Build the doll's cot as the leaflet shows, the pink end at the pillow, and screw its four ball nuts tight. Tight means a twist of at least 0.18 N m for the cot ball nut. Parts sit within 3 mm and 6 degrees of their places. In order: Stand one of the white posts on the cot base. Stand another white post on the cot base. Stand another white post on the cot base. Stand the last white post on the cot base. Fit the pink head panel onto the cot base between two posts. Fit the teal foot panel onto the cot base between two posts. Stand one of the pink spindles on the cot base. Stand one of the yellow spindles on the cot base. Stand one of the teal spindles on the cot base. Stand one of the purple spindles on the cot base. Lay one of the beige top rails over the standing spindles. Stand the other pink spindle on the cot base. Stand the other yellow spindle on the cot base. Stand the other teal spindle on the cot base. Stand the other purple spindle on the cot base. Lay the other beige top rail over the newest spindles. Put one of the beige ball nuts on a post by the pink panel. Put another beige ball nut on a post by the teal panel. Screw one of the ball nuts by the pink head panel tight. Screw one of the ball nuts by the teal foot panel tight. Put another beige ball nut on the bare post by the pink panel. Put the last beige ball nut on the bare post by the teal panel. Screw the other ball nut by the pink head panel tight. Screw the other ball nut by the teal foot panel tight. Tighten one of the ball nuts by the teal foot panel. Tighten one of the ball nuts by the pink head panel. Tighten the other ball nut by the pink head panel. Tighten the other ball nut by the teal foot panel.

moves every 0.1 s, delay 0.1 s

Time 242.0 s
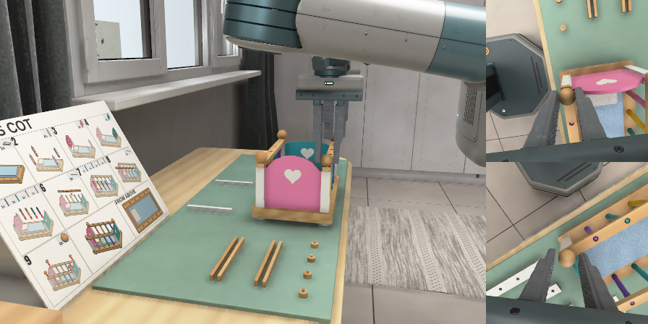C515 R561555538500600500425500434036e586487619 L544555473500600500403500526025e510485396

R501499500500428500500
R501499499500432500500
R501500499500450500500
R500499499500471501467
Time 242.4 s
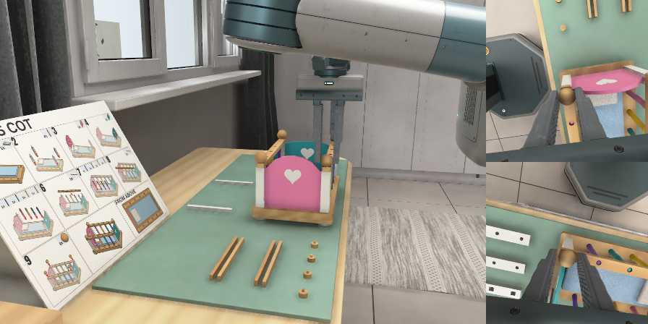C515 R561555538501600500492500400033e586490619 L544555473500600500403500526025e509485396

hold
hold
hold
R501499500500503500500
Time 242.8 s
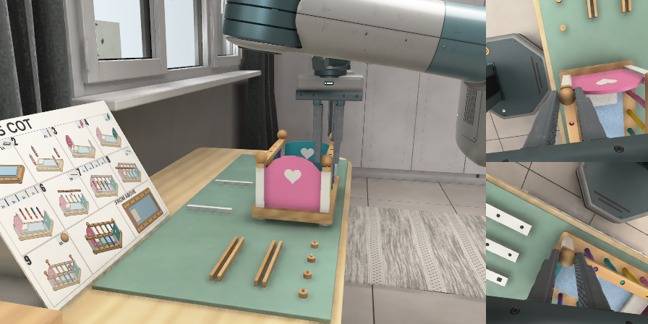C515 R561555538500600500508500400025e586491619 L544555473500600500403500526025e509485396

R501499500500522500500
R501499500500544500500e501494499
R501499500500561500500
R501499499500569500500
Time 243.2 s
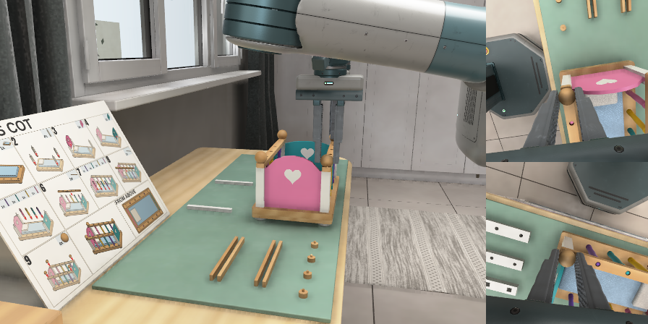C515 R561555538500600500482500402026e586490619 L544555473500600500403501526025e509485396

R501499499500571500500e501491499
R501499499500572500500
R501499499500573500500
R501499500500570500500
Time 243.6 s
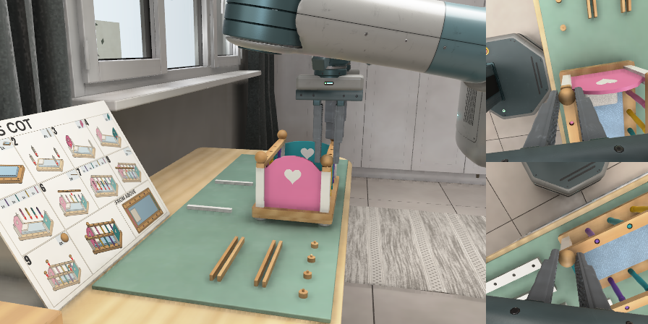C515 R561555538500600500418500443026e586487619 L544555473500600500403500526025e510486396

R501499500500551499500e500495498
hold
R501499499500513500500
hold
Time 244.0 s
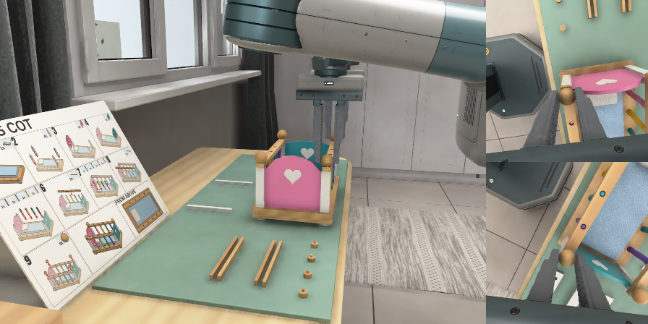C515 R561555538500600500400500492026e587486619 L544555473500600500403500526025e510486396

hold
hold
R500499499500500500515
R500499499500500500506
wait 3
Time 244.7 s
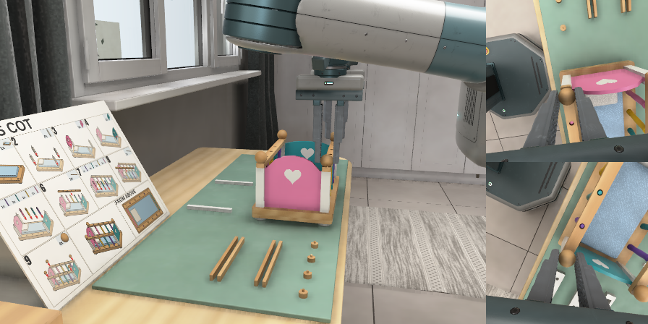C515 R561555538500600500400500494026e587485619 L544555473500600500403501526025e509486396

R501499499
R501499500500497500500
R501499500500478500500
R501499500500457500500
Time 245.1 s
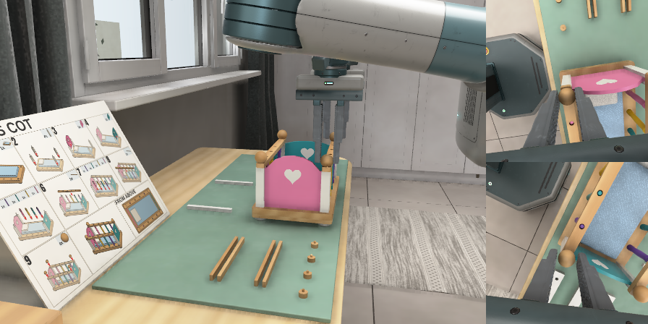C515 R561555538500600500400500492032e587485619 L544555473500600500403500526025e510486396

R501499499500440500500e497506498
R501499499500432500505
R501500499500429500500
R501500499500428500497e498509501
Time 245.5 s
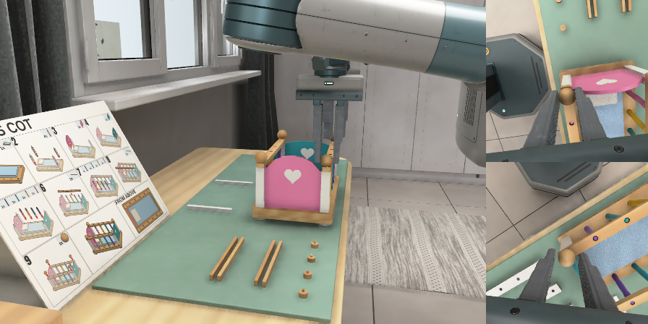C515 R561555538501600500425500434037e586487619 L544555473500600500403500526025e510486396

R501499500500428501500
R501499499500432501500
R501499499500450500500
R501499499500472500466
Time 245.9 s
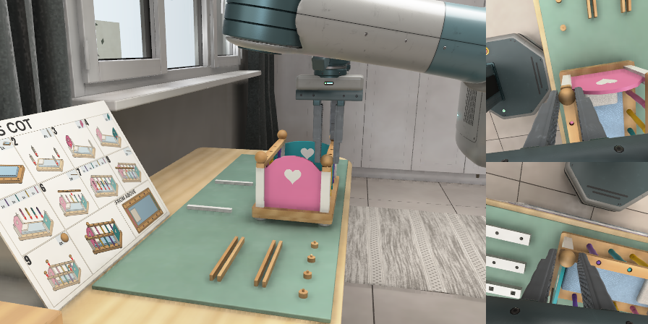C515 R561555538500600500492500400034e586490619 L544555473500600500403500526025e510486396

hold
hold
hold
R501499500500502500500
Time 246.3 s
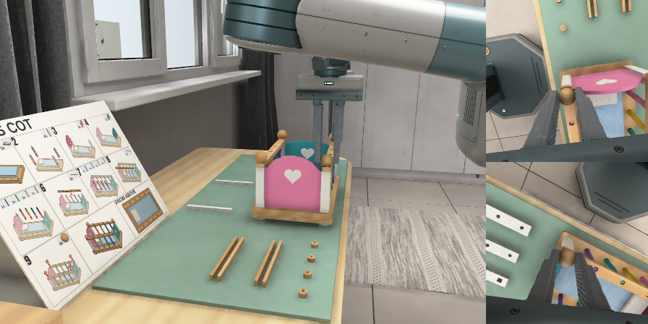C515 R561555538500600500508500400026e586491619 L544555473500600500403500526025e510486396

R501499500500521500500e501495499
R501499500500543500500
R500499500500561500500
R500499500501569500500
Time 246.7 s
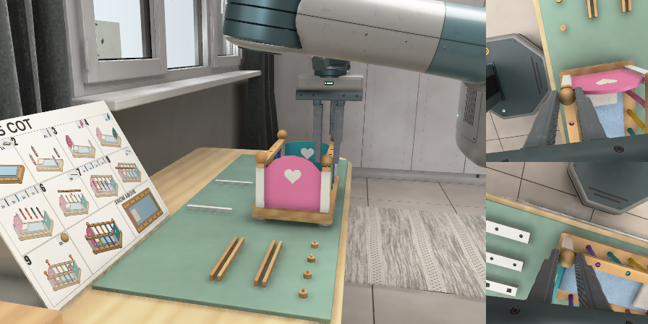C515 R561555538500600500482500402026e586490619 L544555473500600500403500526025e510486396

R500499500501572500500e500491499
R501499499501572500500
R501499499500573500500
R501499499500569500500
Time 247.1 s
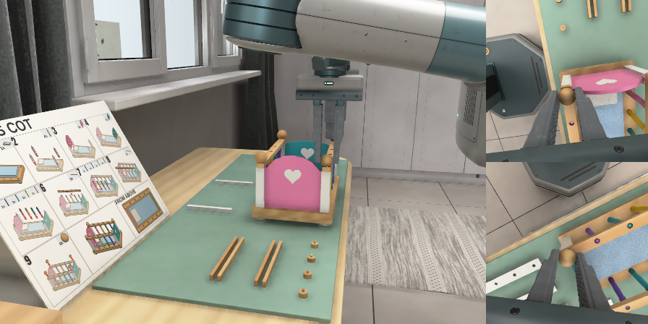C515 R561555538500600500418500443026e586487619 L544555473500600500404501526025e510486396

R501499499500551500500e502494501
hold
hold
R501499499500505500500
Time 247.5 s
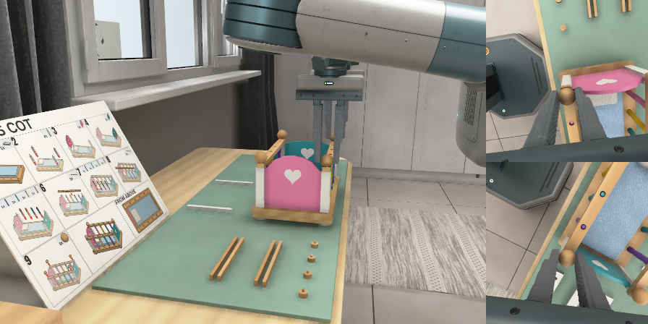C515 R561555538500600500400500491026e587485619 L544555473500600500404500526025e510486396

hold
hold
hold
R501499500500501500515 L501500499500501500514
R501499500500500500505 L501500499500501500506
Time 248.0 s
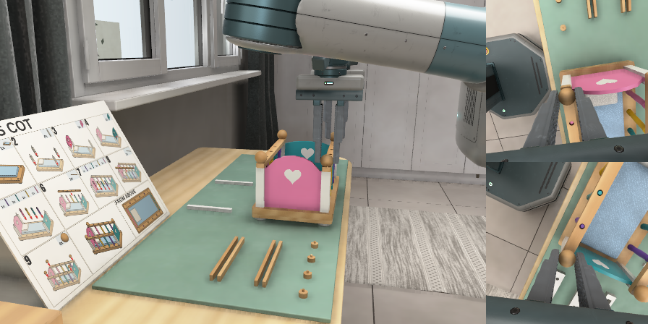C515 R561555538500600500400500494026e587485619 L544555473500600500404500526025e510486396

hold
hold
R500498499 L500497499
R500490499 L500489500
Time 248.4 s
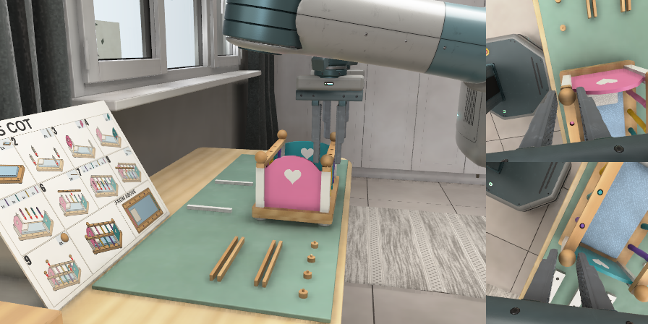C515 R561555538500600500400500494031e587485619 L544555473500600499404501527031e509486396

R501478499 L501478499
R504459502 L502459495
R509444506500497500500 L505444489500496500500e511462486
R521443516500481500500 L510444475500480500500e516458471
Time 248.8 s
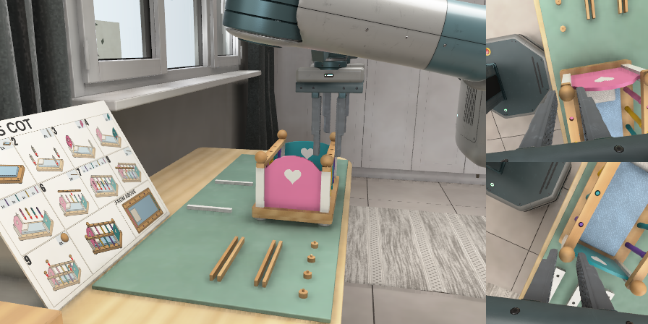C515 R561549539501600500400501494031e588482619 L544549473500600500404501527031e510482395

R533453526500463500500 L515454460500462500500e522460457
R544469536500449500500 L519470446500449500500e526470442
R548482541501444500500 L521481441500445500500e530477437
R542491536501452500500 L519490448500452500500e527485446
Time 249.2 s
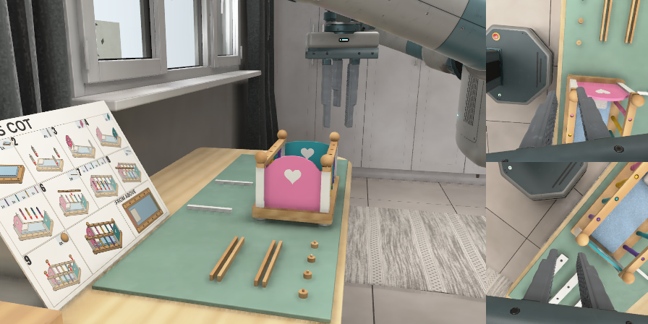C515 R570533546500600499407500464031e600476624 L548534462500600500400500495031e517469383

R532495527501464499500 L515495461499464499500e521491460
R519498515501479499500 L509498476499479499500
hold
hold
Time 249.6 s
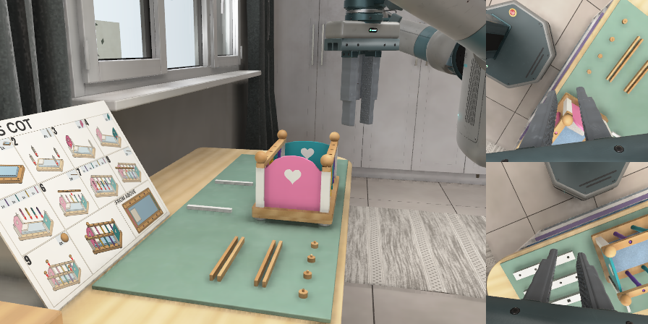C515 R581531555500600500432500427031e615481631 L553531448500600501412500452031e524465368

R502499501500498500500
R502499500500499500500
hold
R500499499500499500500 L500499500500498500500
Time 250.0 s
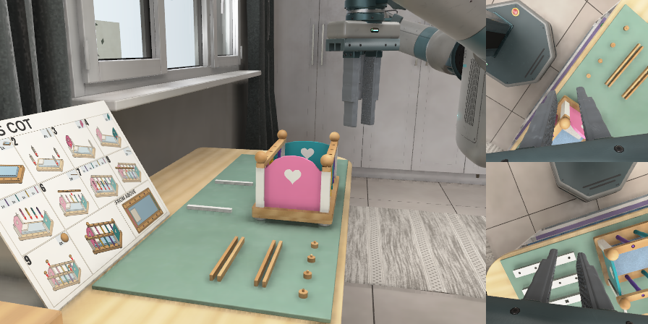C515 R581531556500600500435500424031e616481631 L553531447500600500414500450031e525464367

R494501498500495500500 L497500503500492500500
R487502497500488500505 L492502506500482500500
R473505495500475500500 L485504512500467500500
R460508493500462500500e465509490 L478506518500452500504e497493512
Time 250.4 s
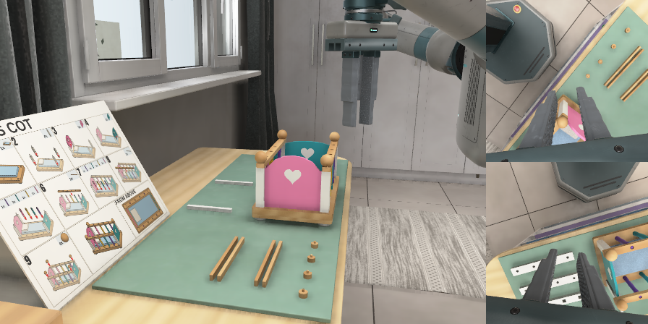C515 R580531556500600500439500421036e614482631 L552531448501600500418500443031e525464368

R447512491500450500500e456513486 L473507522500442501500e497489516
R439513489500443500500 L471508524500436501500e496489518
R435514488500439501500 L470508525500434501500e496489519
R433515488500437501500 L470508525500433501500e496489520
